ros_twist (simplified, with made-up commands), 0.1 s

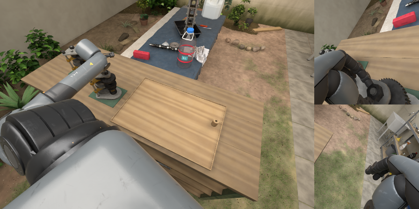R 486 -380 331, 0 0 -100, 100 0 0, 96, tips 17 -13 122, 29 106 123, 6 107 125, -18 107 121. L 341 689 208, 0 1 -100, -45 -89 -1, 4, tips 11 -31 122, 25 -60 123, 6 -44 71, -13 -40 63. Base. Head 43 54. Camera 103 51 719, 43 40 -81, 68 -73 0

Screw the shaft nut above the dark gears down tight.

right_twist: {linear: {x: 0.000, y: 0.003, z: 0.001}, angular: {x: 0.00, y: 0.00, z: 0.00}}
right_gripper: {position: 0.096}
right_thumb: {thumb_x: 0.000, thumb_y: 0.000, thumb_z: 0.000}
right_index: {index_x: 0.000, index_y: 0.000, index_z: 0.000}
right_middle: {middle_x: 0.000, middle_y: 0.000, middle_z: 0.000}
right_ring: {ring_x: 0.000, ring_y: 0.000, ring_z: 0.000}
left_twist: {linear: {x: 0.000, y: 0.000, z: 0.000}, angular: {x: 0.00, y: 0.00, z: 0.00}}
left_gripper: {position: 0.000}
left_thumb: {thumb_x: 0.005, thumb_y: 0.001, thumb_z: 0.011}
left_index: {index_x: -0.002, index_y: 0.005, index_z: 0.010}
left_middle: {middle_x: 0.000, middle_y: 0.000, middle_z: 0.000}
left_ring: {ring_x: 0.000, ring_y: 0.000, ring_z: 0.000}
cmd_vel: {linear: {x: 0.000, y: 0.000}, angular: {z: 0.00}}
head: {pan: 0.00, tilt: 0.00}
